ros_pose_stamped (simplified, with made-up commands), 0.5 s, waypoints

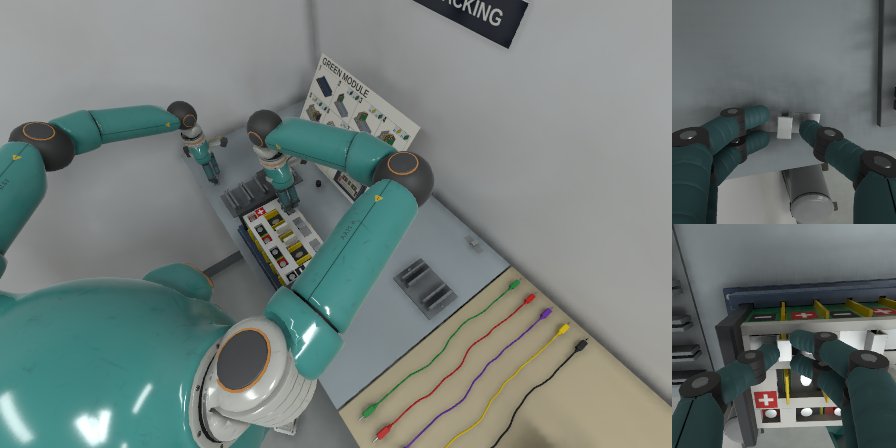R 452 -117 130, -1 0 -100, -72 -70 0, 8, tips 0 -12 145, 12 13 146, -12 12 146. L 602 177 18, 0 0 -100, -88 -48 0, 24, tips 0 21 145, 12 -20 146, -12 -20 146. Base. Camera 0 -336 770, 53 10 -84, 15 -99 -2
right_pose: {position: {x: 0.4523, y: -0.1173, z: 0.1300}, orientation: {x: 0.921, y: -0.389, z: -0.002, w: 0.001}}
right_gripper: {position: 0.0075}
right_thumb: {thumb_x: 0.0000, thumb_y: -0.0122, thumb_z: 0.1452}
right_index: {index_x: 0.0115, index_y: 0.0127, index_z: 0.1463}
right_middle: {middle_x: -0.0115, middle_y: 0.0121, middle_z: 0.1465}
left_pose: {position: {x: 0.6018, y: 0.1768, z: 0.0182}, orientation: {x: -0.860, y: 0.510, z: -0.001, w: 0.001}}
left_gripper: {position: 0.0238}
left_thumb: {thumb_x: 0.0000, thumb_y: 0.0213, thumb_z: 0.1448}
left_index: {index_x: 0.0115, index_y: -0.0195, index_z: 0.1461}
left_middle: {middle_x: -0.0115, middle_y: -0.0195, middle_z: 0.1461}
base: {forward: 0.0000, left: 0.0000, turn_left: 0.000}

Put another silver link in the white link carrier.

right_pose: {position: {x: 0.4512, y: -0.1173, z: 0.1234}, orientation: {x: 0.921, y: -0.389, z: -0.002, w: 0.001}}
right_gripper: {position: 0.0000}
right_thumb: {thumb_x: 0.0000, thumb_y: -0.0053, thumb_z: 0.1423}
right_index: {index_x: 0.0115, index_y: 0.0084, index_z: 0.1449}
right_middle: {middle_x: -0.0115, middle_y: 0.0068, middle_z: 0.1446}
left_pose: {position: {x: 0.6013, y: 0.1770, z: 0.0159}, orientation: {x: -0.860, y: 0.510, z: -0.001, w: 0.001}}
left_gripper: {position: 0.0140}
left_thumb: {thumb_x: 0.0000, thumb_y: 0.0153, thumb_z: 0.1437}
left_index: {index_x: 0.0115, index_y: -0.0160, index_z: 0.1451}
left_middle: {middle_x: -0.0115, middle_y: -0.0156, middle_z: 0.1451}
base: {forward: -0.0001, left: 0.0000, turn_left: 0.000}
